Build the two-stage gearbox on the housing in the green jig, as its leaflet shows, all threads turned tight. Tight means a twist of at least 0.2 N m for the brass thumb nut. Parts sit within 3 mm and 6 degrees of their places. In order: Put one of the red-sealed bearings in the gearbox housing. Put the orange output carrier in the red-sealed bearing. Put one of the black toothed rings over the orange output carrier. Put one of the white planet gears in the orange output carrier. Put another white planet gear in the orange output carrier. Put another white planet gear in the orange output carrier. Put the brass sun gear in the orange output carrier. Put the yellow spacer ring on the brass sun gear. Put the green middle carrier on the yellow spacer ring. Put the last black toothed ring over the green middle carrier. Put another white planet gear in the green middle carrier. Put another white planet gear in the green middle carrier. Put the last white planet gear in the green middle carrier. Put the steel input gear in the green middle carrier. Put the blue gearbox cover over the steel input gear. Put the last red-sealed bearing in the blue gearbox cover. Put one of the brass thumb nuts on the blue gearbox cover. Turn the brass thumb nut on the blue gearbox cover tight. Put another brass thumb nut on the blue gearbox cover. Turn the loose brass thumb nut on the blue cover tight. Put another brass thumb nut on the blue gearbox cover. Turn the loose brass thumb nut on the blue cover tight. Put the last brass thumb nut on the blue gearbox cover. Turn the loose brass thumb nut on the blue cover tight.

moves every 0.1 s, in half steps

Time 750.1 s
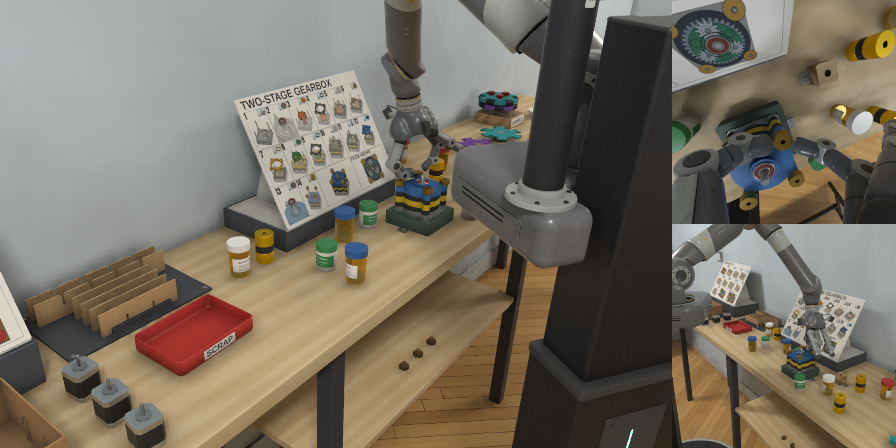C526 R556643601520597513581476553024t500475658i530624657m500522660r470624658e537504524

hold
hold
Rt500504500m500496500
Rt500505500m500495500
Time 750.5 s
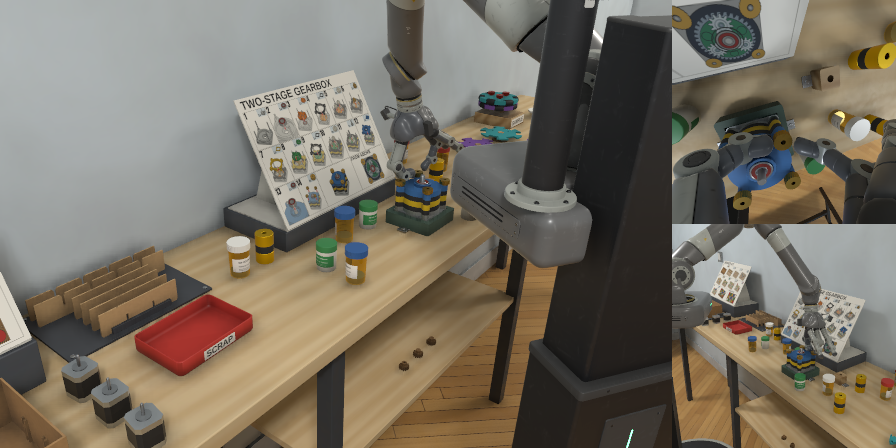C526 R556643601520597514579476556023t500475658i530624657m500521660r470624657e538503524

Rt500505500m500495500
Rt500499500m500495500
Rt500502498m500495497
Rt500509494i500495504m500484491r500494505
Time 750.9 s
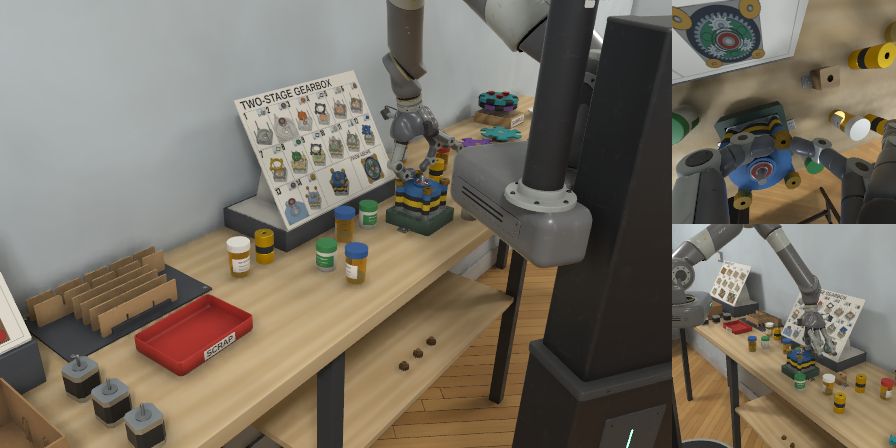C526 R556643601520597514580476556018t500476658i530624657m500517660r470624657e538503524

Rt500517490i500493506m500476484r500493506
Rt500519489i500492506m500473481r500492506
Rt500520489i500492506m500471481r500492506
R502500502500502500500i500492506r500492506
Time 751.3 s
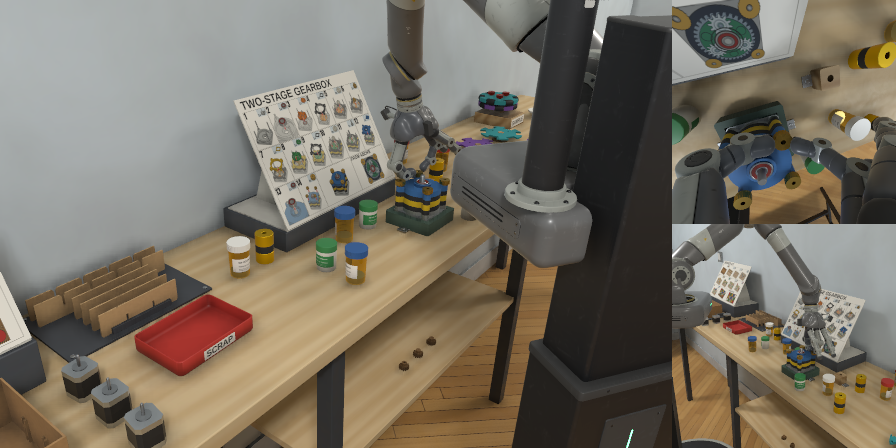C526 R556643601520597514580476555017t500477658i530615664m500518660r470615664e538503524

R502500502500504500500i500492505r500492505
R502500502500510500500i500492505m500471480r500492505
R502500502502518500500i500492505r500492505
R502500502502538500500i500492505r500492505
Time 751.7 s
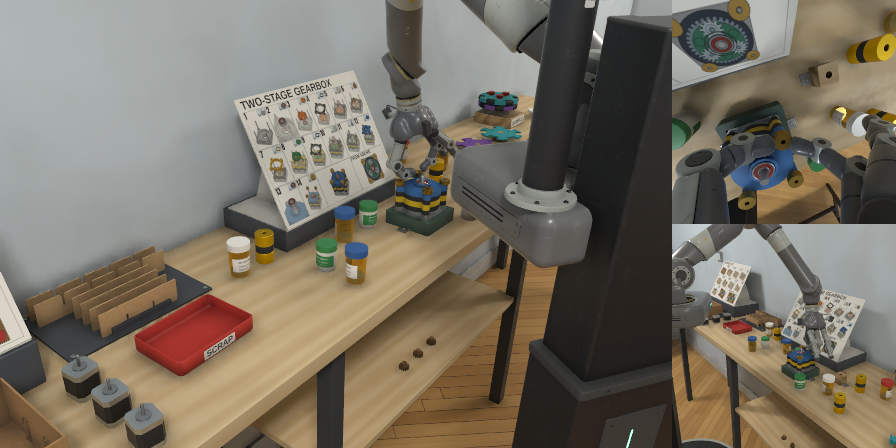C526 R556642601521597512584476549017t500477658i530606671m500518661r470606671e536505524

R502502502500558500500i500492504r500492504
R502502502500582500500i500494503r500493503
R502502502500600498500i500495502r500495502
R502502502500608498500
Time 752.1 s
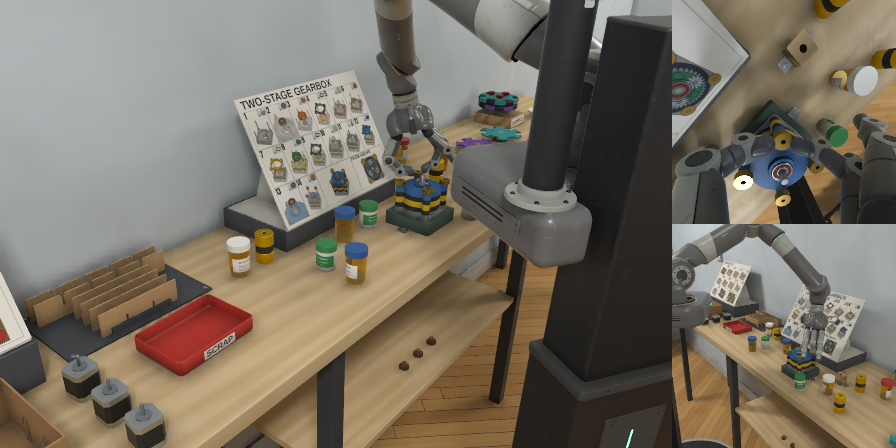C526 R556642601524597498597476494017t500477659i530597675m500518661r470597675e530515525

R502502502502610500500
R504502501502610500500i500498501r500498501
R504502499500610500500
R504502499500610500500
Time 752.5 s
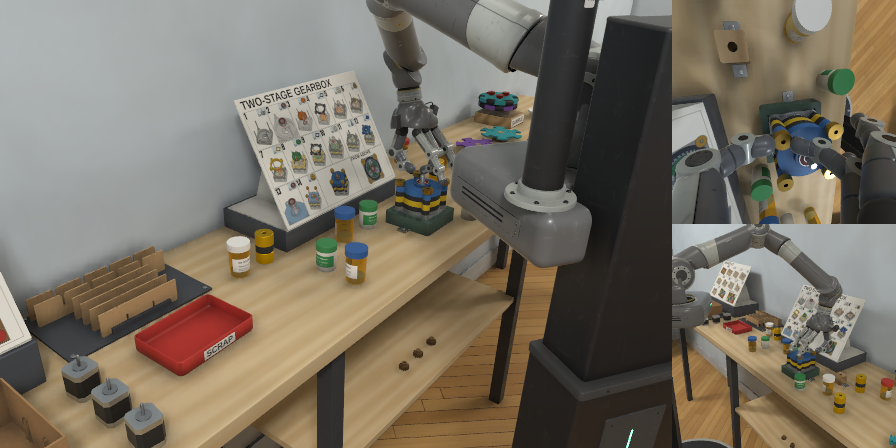C526 R556643601514597481560476423017t500477659i530595676m500518661r470595676e529525531

R504502499500610498500
R504502499500610498500
R504502499500610500500e496528509
R504502497498608500500
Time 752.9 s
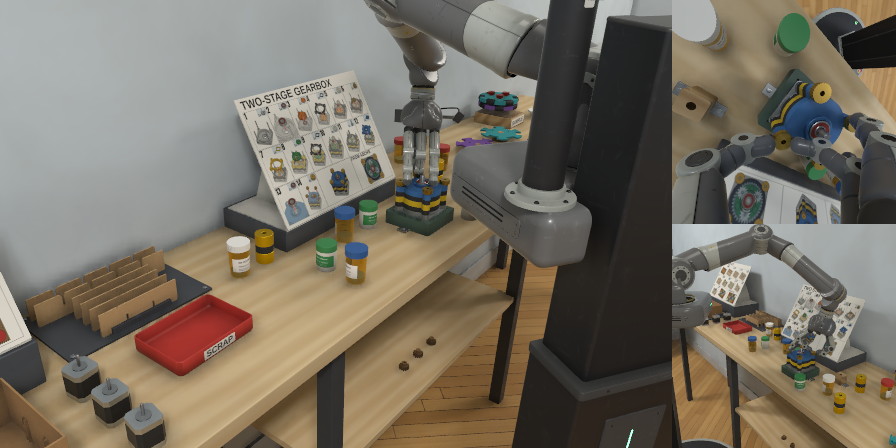C526 R556643601495597477482476404017t500478659i530594676m500518661r470595676e529531534

R502502498498606500500
R502500498500590500500
R502500498500566500500
R502500498498536498500
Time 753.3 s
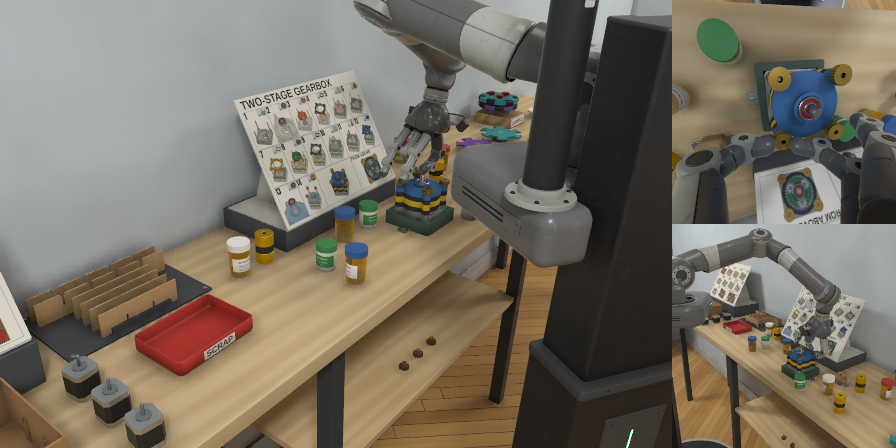C526 R555643601481597485427476436017t500478659i530594676m500518661r470595676e526534532

hold
hold
R500500498500498500500t500516491m500475484
R500500498500494500500t500506497m500490495
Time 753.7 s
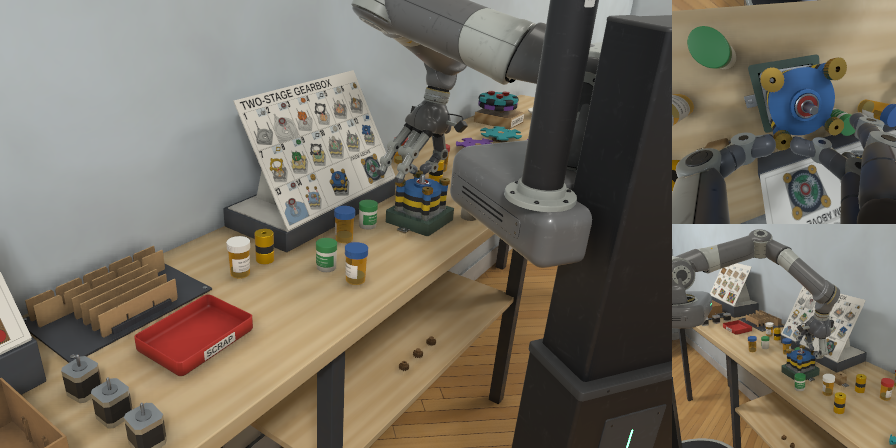C526 R555643601481597485424476440017t500478659i530594676m500518661r470595676e525535532

R500500498500486500500t500499500m500501500
R500502500500472500500t500498500m500502500
R502502500500442500500t500496500m500504500
R500500500500412500500t500495500m500505500
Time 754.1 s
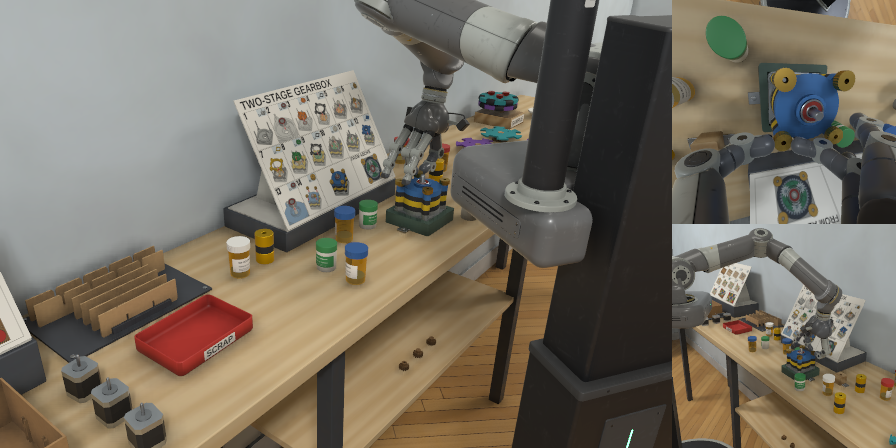C526 R556643601486597481442476422020t500476659i530594676m500519661r470595676e527533533

R498498500500400500500
R498500500500398500500t500500499i500515492r500514493
R498500500500400500500i500517491r500520489
R500498500500400500500t500502500i500517490r500522486
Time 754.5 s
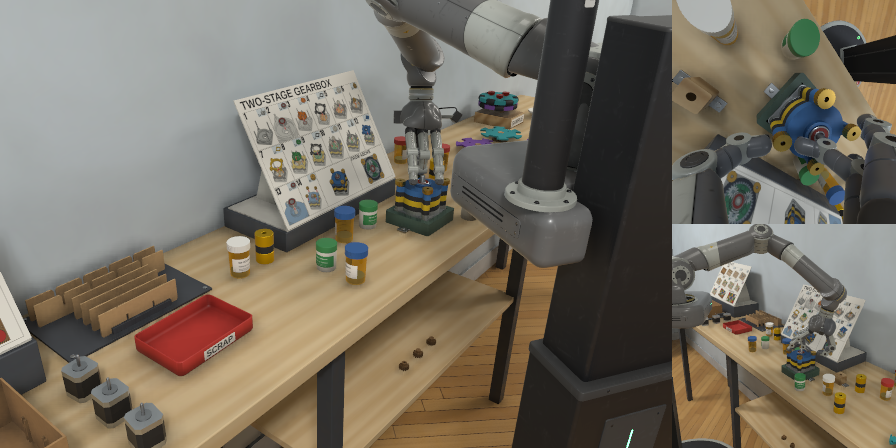C526 R556643601503597476514476404026t500473658i530606671m500523661r470606670e529529534

R498498500500400500500i500516489m500500499r500515489
R498500500500400498500i500513490r500510492e489478474
R500500498502400498500t500501500i500509493r500506495
R500500498502400500500r500504497
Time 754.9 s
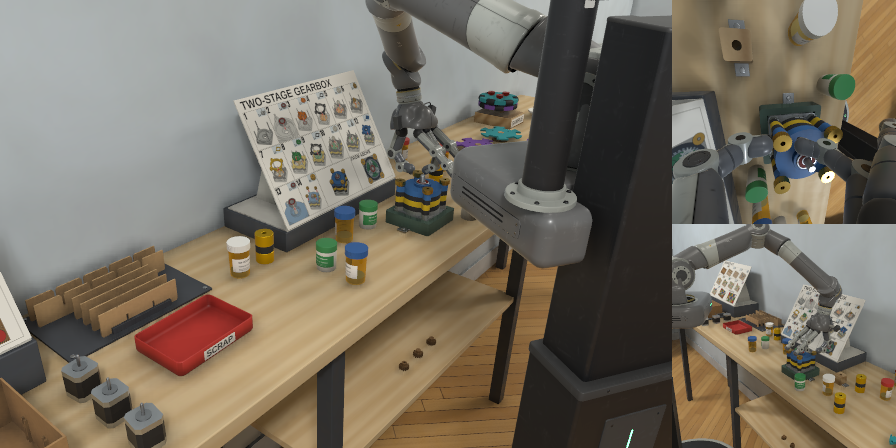C526 R556643601519597485578476442025t500475658i530622659m500523660r470622659e528523529

R500498498500400500500i500502498
R500498498500400500500
R500500498502400500500
R502500498502402500500
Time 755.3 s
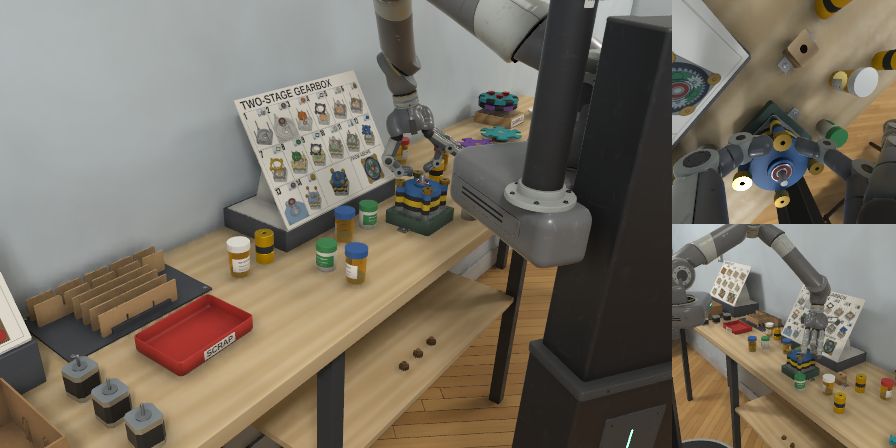C526 R556643601523597503596476514025t500475658i530624657m500523660r470625657e531512524

R502498498502420500500
R500498500500442500500
R500500500500470500500
R500500500500492500500
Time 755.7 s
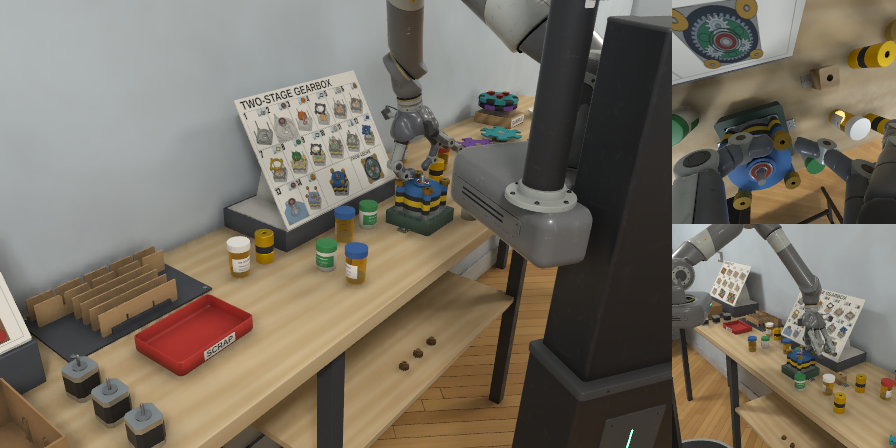C526 R556643601520597514579476556025t500475658i530624657m500523660r470624657e537504524

hold
hold
Rt500504500m500496500
Rt500505500m500495500
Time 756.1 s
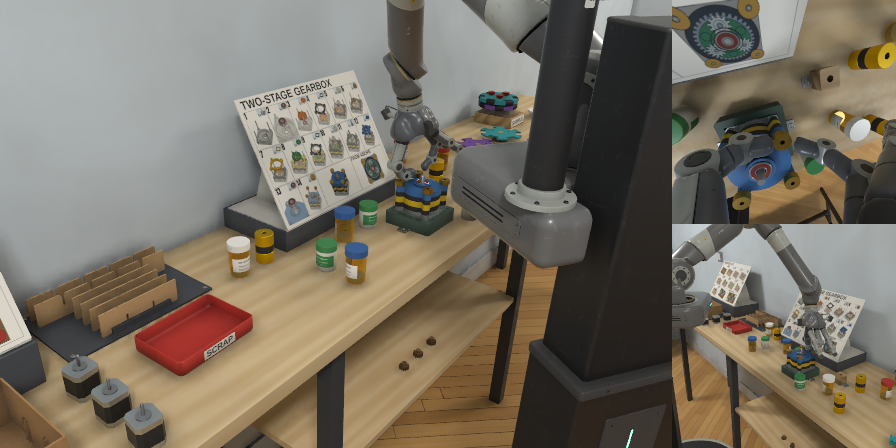C526 R556643601520597514580476556022t500476658i530624657m500521660r470624657e537504524

Rt500500499m500495500
Rt500499499m500495500
Rm500495500
Rt500499500m500495500
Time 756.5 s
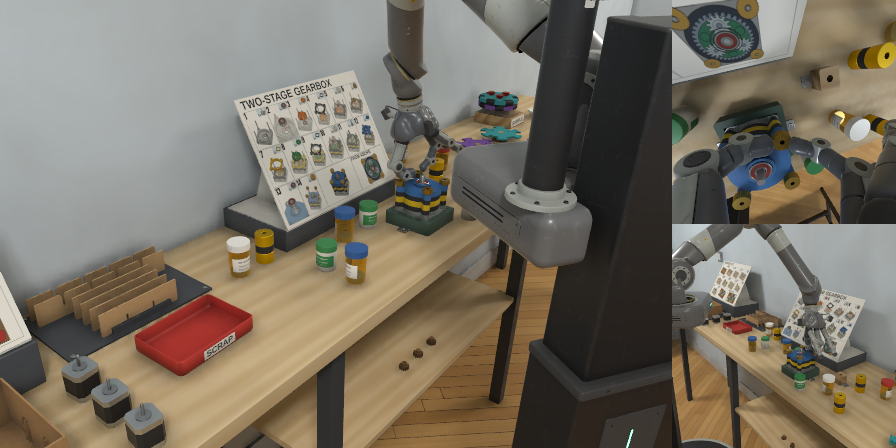C526 R556643602520597514580476556017t500475658i530624657m500516661r470624657e537504524

Rt500504498i500499501m500495497
Rt500511495i500494505m500485491r500497503
Rt500518491i500493506m500476483r500493506
Rt500519490i500492506m500472481r500491508
Rt500520489i500492506m500471479r500492506
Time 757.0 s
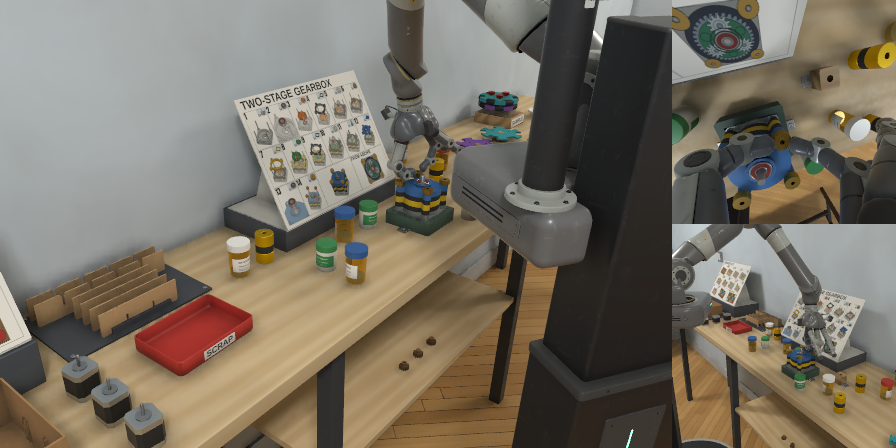C526 R556643601520597514580476556017t500476658i530618663m500516661r470619662e537504524

R502502500500502500500t500520489i500492506m500470479r500491506
R502502500500504500500i500492505r500494504
R502502500500510500500i500492505
R502502500502520500500i500492505r500502499
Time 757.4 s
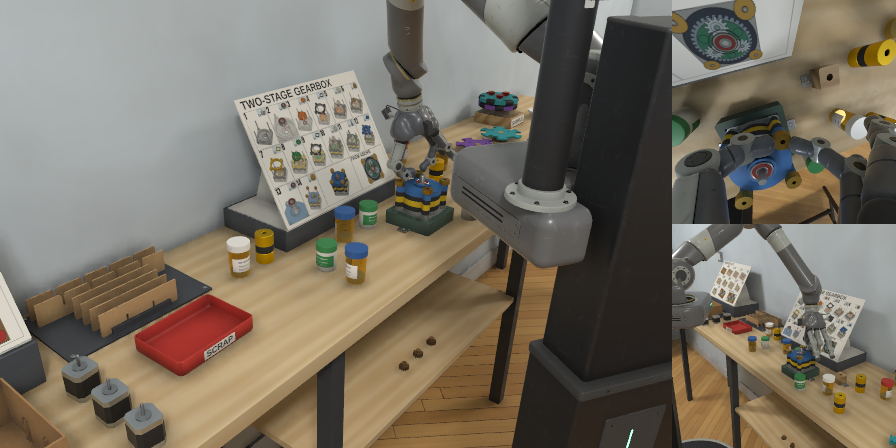C526 R556642601520597513582477553016t500477658i530607670m500517661r470605672e537504524

R502502500502538498500i500492505
R500502500500552498500i500492504
R500502500500546500500
R502502500500534500500i500496502m500469478
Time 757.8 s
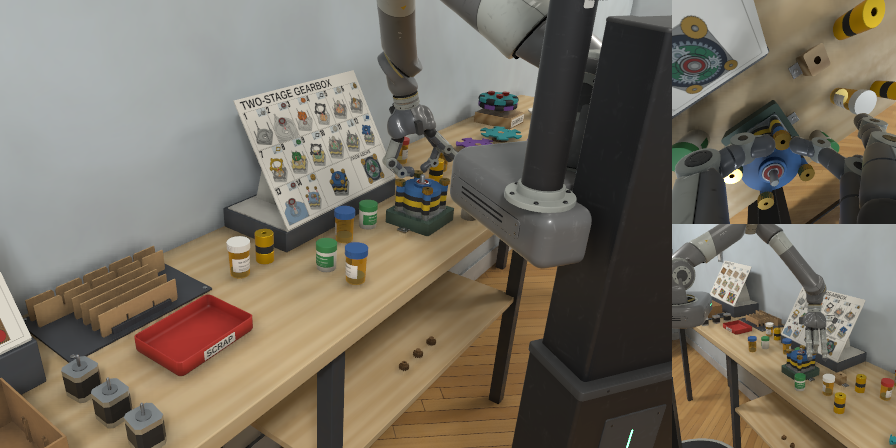C526 R556642601523597506594476524016t500477658i530598675m500517661r470607671e532510523

R502502500500530500500i500497501
R502502500500528500500
R502502500500528500500
R502502500500532498500
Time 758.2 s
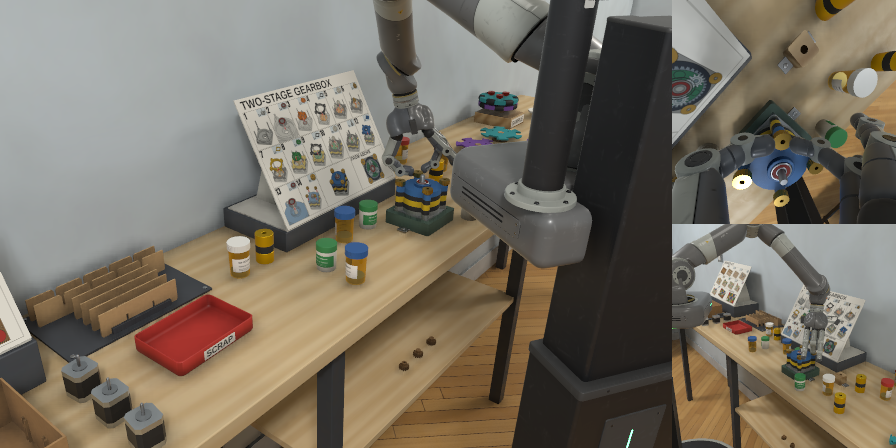C526 R556642601524597500597476502016t500477658i530595676m500517661r470607671e530513524

R502502500500550498500
R502502500500572500500
R502502500500582500500
R502502500500584500500
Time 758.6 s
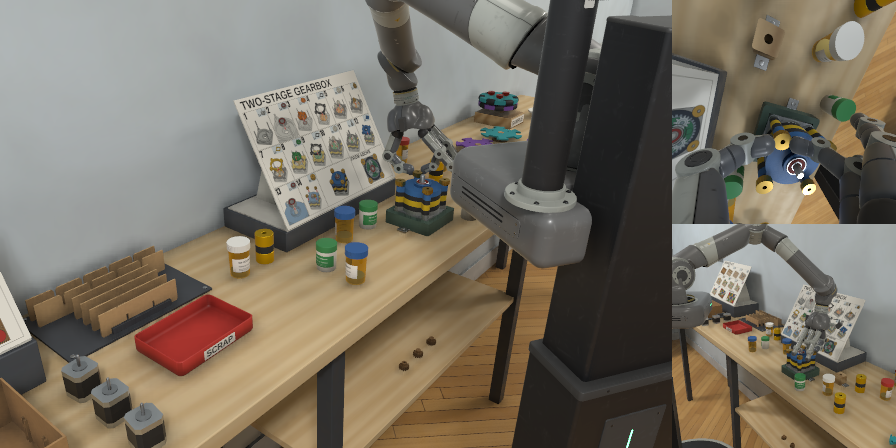C526 R556642601522597490590476463016t500477658i530595676m500517661r470607671e528521527

R502502500500584500500
R502502500500584500500
R502502500500584498500
R502502500500580498500
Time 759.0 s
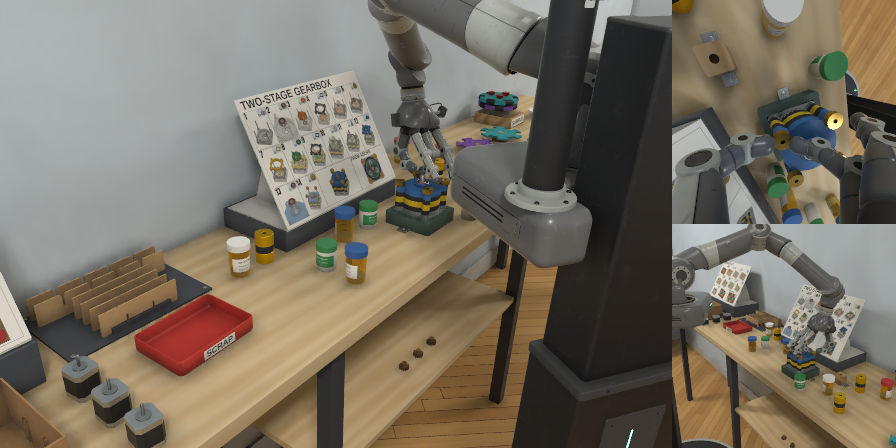C526 R556642601510597478543476413016t500477658i530595676m500517661r470607671e528527532

R502502500500560500500
R500500500500494500500
hold
hold
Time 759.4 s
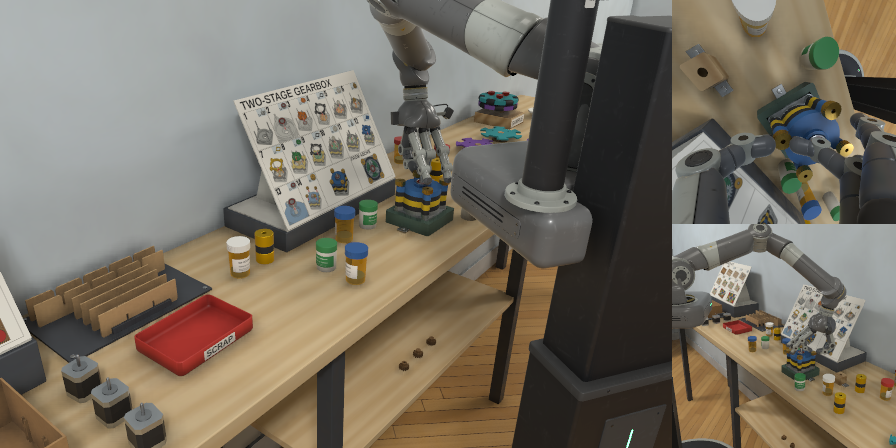C526 R556642601508597477532476408016t500477658i530595676m500517662r470607671e529528533

hold
hold
R502502500500520500500
R504502497500538500500t500519489m500469476
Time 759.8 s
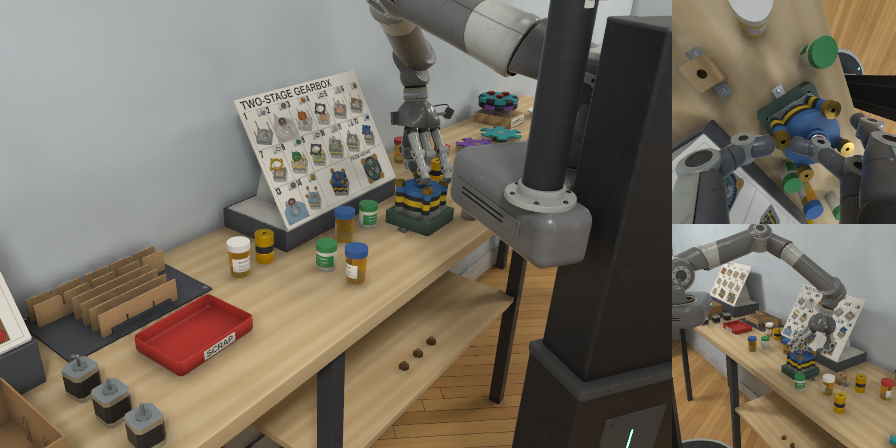C526 R556642601507597477527476407016t500477658i530595676m500517662r470607671e529528533

R502502498498528500500
R502502498
hold
hold
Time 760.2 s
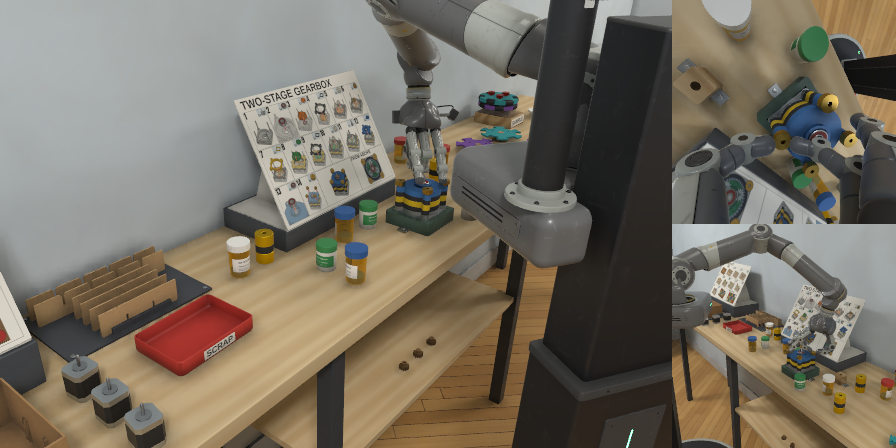C526 R556642601504597476516476404016t500477658i530595676m500517662r470607671e529529533

R500500500500500500500
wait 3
Rt500512494m500479487
Rt500502499m500496498
Rt500499500m500501500
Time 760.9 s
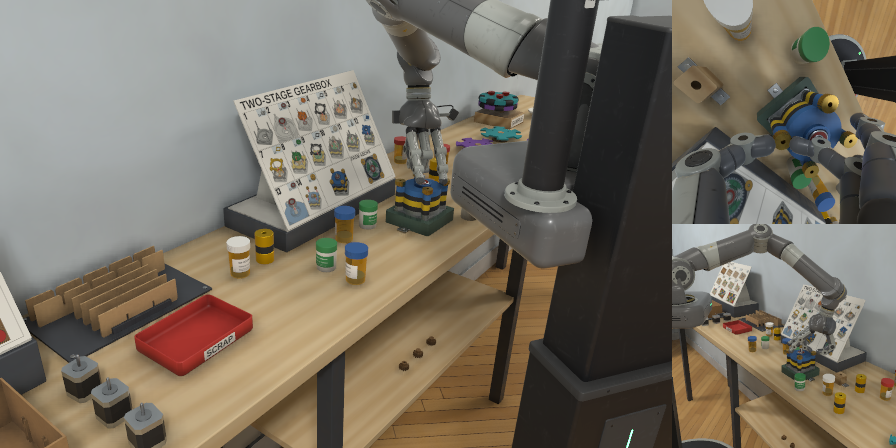C526 R556642601504597476517476404016t500477658i530595676m500517662r470607671e529529533

Rt500497500m500503500
Rt500496500m500504500
Rt500494500i500505497m500507500r500503498
Rt500498500i500517491m500505499r500508494
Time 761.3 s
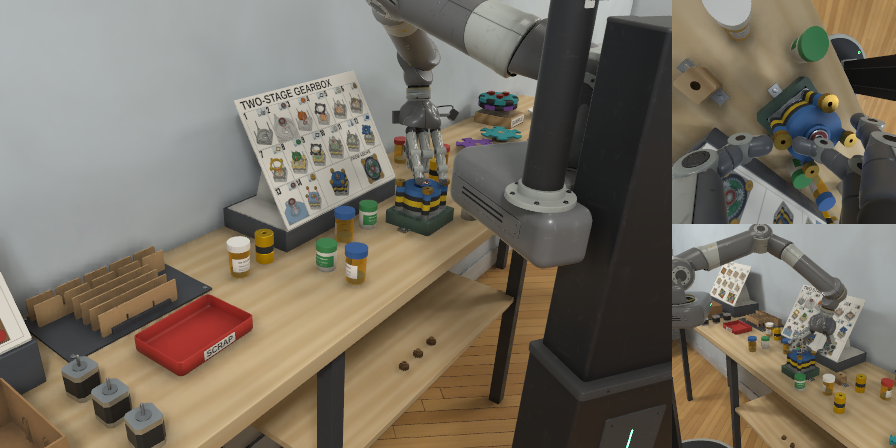C526 R556642601504597476517476404024t500474658i530596675m500521662r470608670e529529533

Rt500501500i500520488m500502499r500511492
Ri500516490m500500499r500508494
Ri500512491
Ri500509494m500500499r500505496
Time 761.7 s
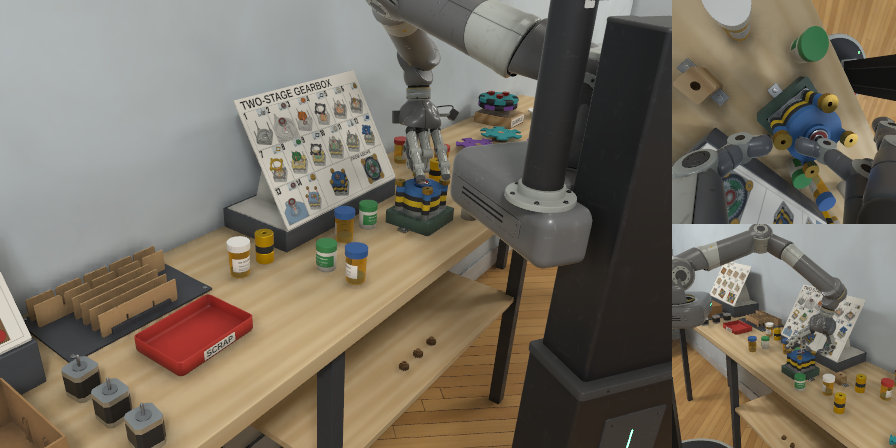C526 R556642601504597476516476404026t500474658i530617663m500523661r470617664e529529533

Ri500507495r500505495
Ri500504497r500505495
Rr500505496
Rr500506494
